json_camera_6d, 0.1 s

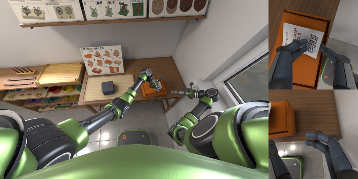R 438 8 819, -6 -18 98, 99 -11 5, 76, tips 0 -104 126, 12 -8 133, -12 -14 134. L 224 -15 865, 49 26 83, 32 83 -45, 30, tips 0 24 145, 12 -23 147, -12 -23 147. Base. Head -2 60. Camera 1665, 0 -50 -87
{"right": {"position": [0.438, 0.008, 0.819], "rotation": [-0.098, -0.978, -0.186, 0.993, -0.109, 0.045], "gripper": 0.076, "thumb": [0.000, -0.104, 0.126], "index": [0.012, -0.008, 0.133], "middle": [-0.012, -0.014, 0.134]}, "left": {"position": [0.224, -0.015, 0.865], "rotation": [0.809, -0.489, -0.326, 0.323, 0.834, -0.448], "gripper": 0.030, "thumb": [0.000, 0.024, 0.145], "index": [0.012, -0.023, 0.147], "middle": [-0.012, -0.023, 0.147]}, "base": [0.000, 0.000, 0.000], "head": [-0.035, 1.046]}

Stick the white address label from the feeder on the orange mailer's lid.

{"right": {"position": [0.438, 0.008, 0.819], "rotation": [-0.098, -0.978, -0.186, 0.993, -0.108, 0.045], "gripper": 0.075, "thumb": [0.000, -0.104, 0.126], "index": [0.012, -0.008, 0.132], "middle": [-0.012, -0.014, 0.134]}, "left": {"position": [0.223, -0.008, 0.870], "rotation": [0.803, -0.505, -0.317, 0.344, 0.827, -0.444], "gripper": 0.031, "thumb": [0.000, 0.025, 0.145], "index": [0.012, -0.023, 0.147], "middle": [-0.012, -0.023, 0.147]}, "base": [0.000, 0.000, 0.000], "head": [-0.037, 1.044]}
